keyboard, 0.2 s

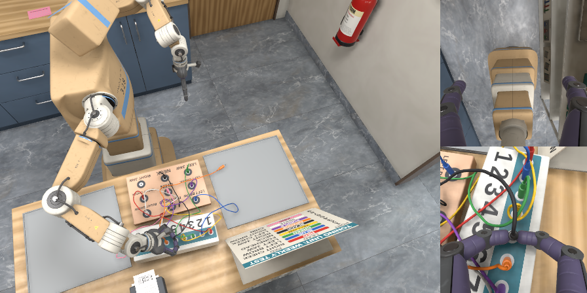R -126 1218 255, 56 80 24, 40 -1 -92, 6, tips 0 -12 130, 0 11 130. L -132 1122 927, 0 100 0, 25 0 -97, 126, tips 0 75 146, 0 -74 147. Base. Camera 1310, 3 88 48, 100 -3 0

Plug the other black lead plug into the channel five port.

R> d1 f3 x6 index 0 -1 -1
